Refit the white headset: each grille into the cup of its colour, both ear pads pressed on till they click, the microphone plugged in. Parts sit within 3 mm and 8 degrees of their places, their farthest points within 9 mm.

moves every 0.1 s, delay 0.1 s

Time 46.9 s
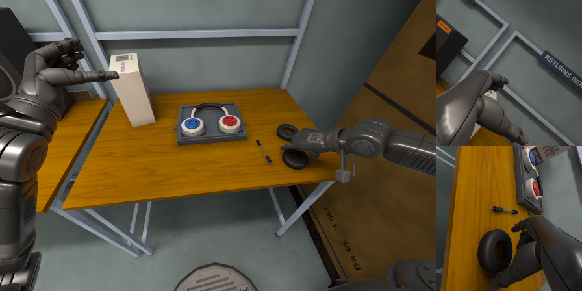C547 R575616348519592535413500549069t515489623i515603624m506544574r490540566l479539560e636552264 L439536344560501580576531443096t515512623i521394624m504394625r487393622l472396602e398609260

R499511499
R499507499
R499503500
hold
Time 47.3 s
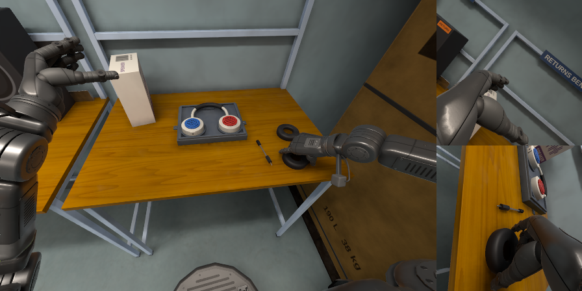C547 R575620348519592535413500549069t515489623i515603624m506544574r490540566l479539560e636553264 L439536344560501580576531443096t515512623i521394624m504394625r487393622l472396602e398609260

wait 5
Rt500505501i500495501
Rt500511501i500489501
Rt500514501i500486501
Rt500509500i500493500
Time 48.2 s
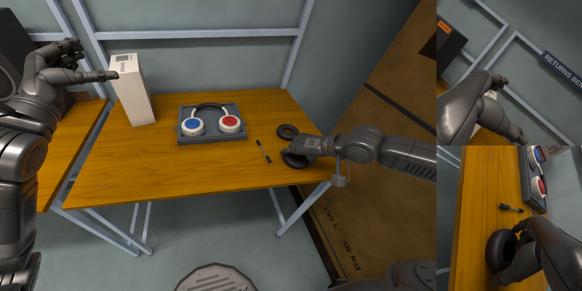C547 R575620348519592535413500549058t515496624i515596625m506544574r490540566l479539560e636553264 L439536344560501580576531443096t515512623i521394624m504394625r487393622l472396602e398609260

Rt500503501i500497501m500500499r500500499l500500499
Rm500500497r500500497l500500497
hold
Rt500506501i501494501m500500497r500500497l501500497
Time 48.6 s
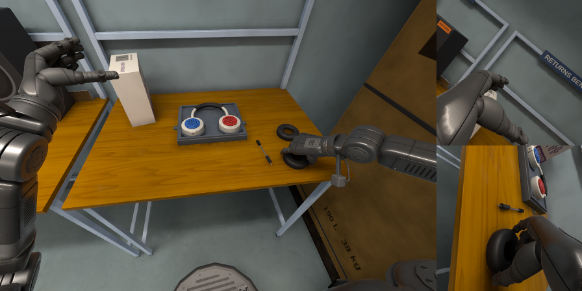C547 R575620348519592535413500549059t515496625i515596625m506544571r490540564l478539557e636553264 L439536344560501580576531443096t515512623i521394624m504394625r487393622l472396602e398609260

Rm500500497r500501498l501501498
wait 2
R497492500m500500499r499500499
R495483501
R491473503500498499500
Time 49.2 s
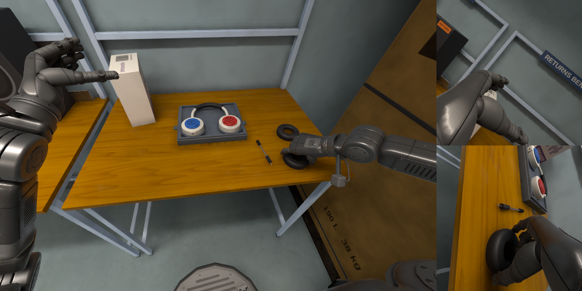C547 R575619348519592535413500549058t515496625i515596626m506544568r490541561l479540555e636553264 L439536344560501580576531443096t515512623i521394624m504394625r487393622l472396602e398609260

R486467504500497499500
R477462507500495500500
R467461510500494500500
R457467514500494500500
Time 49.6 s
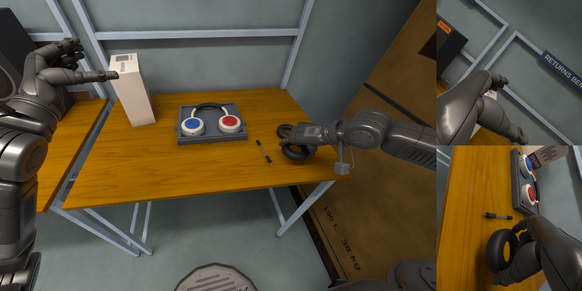C547 R569606351518592536410500545058t515496625i515596626m506544568r490541561l479540555e634557270 L439536344560501580576531443096t515512623i521394624m504394625r487393622l472396602e398609260

R449475517500494500500e477532550
R445484518500493500500e470529554
R443490519500493500500
R443496518500494500500
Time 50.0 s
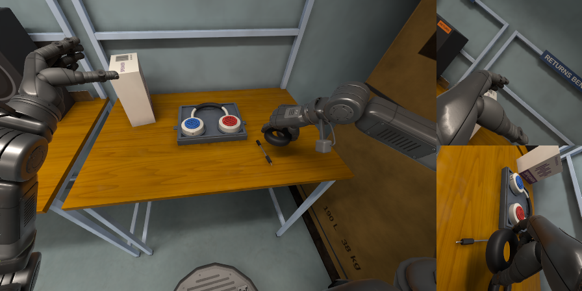C547 R552597357515592537407500537058t515496625i515596626m506544568r490541561l479540555e627566285 L439536344560501580576531443096t515512623i521394624m504394625r487393622l472396602e398609260

R442498518500494500500
R444499518501494500500
R444498518501493500500
R444499518501493500500
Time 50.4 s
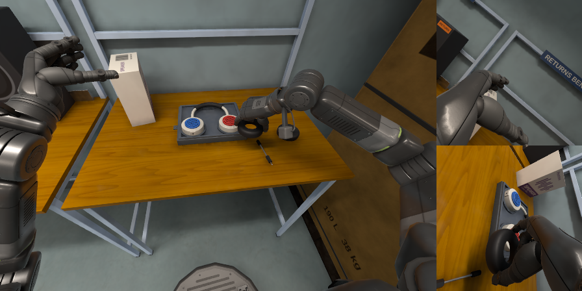C547 R527596365511592538404500528058t515496625i515596626m506544568r490541561l479540555e606575307 L440535344560501580576531443096t515512623i521394624m504394625r487393622l472396602e399609260

R443498518501493500500
R443499518501493500500
R444499517500494500500
R446500517500494501500e451496520
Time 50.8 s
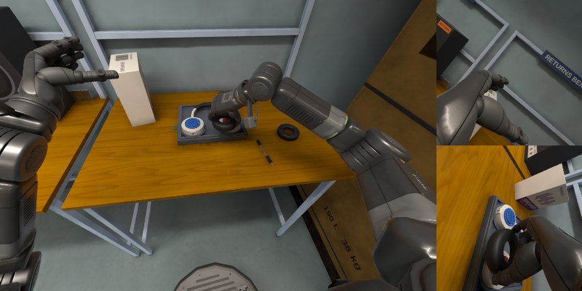C547 R505596373508592539402501519058t515496625i516596626m506544568r490541561l479540555e586576318 L440535344560501580576531443096t515512623i521394624m504394625r487393622l472396602e399609260

R448501517501494501500
R455503515501495501500
R464505511501496500500
R477508508501497500500
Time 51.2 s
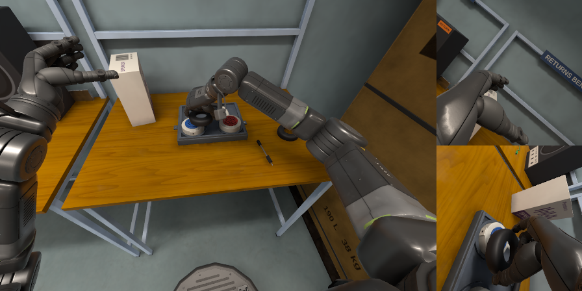C547 R485598380505592539401500512058t515496625i515596626m506544568r490541561l479540555e569574324 L440536344560501580576531443096t515512623i521394624m504394625r487393622l472396602e399609260

R487510504
R496508501500499501500
Rt501506501i499495501
hold
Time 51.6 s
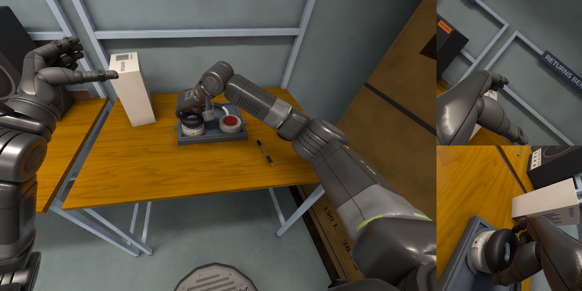C547 R480601381504592539400500509058t515496625i515596626m506544568r490541561l479540555e566575324 L440535344560501580576531443096t515512623i521394624m504394625r487393622l472396602e399609260

hold
hold
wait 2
R502499499
hold
